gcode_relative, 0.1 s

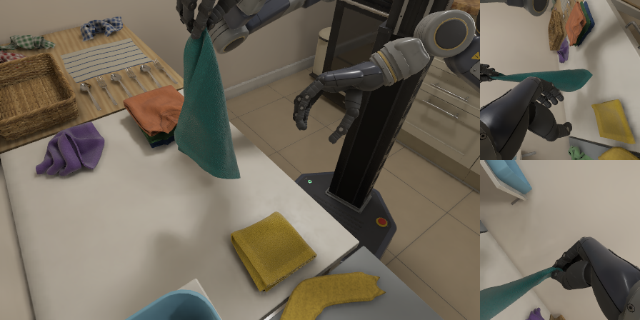R 580 -157 1217, 48 -32 -81, 87 10 48, 0, tips 17 39 125, 22 51 126, 4 45 125, -13 47 121, -28 49 110. L 471 28 1043, 62 3 -79, -13 99 -6, 45, tips 15 -17 124, 21 -77 126, 4 -77 125, -13 -78 122, -27 -80 109. Base. Camera 905 205 1415, -53 -46 -71, -65 76 0

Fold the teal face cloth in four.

T1 G91 G1 X-0.8 Y-0.2 Z0.0 A-2.1 B0.1 C2.2 S0.0
T2 G91 G1 X0.0 Y0.0 Z0.0 A0.0 B0.0 C0.0 S45.1
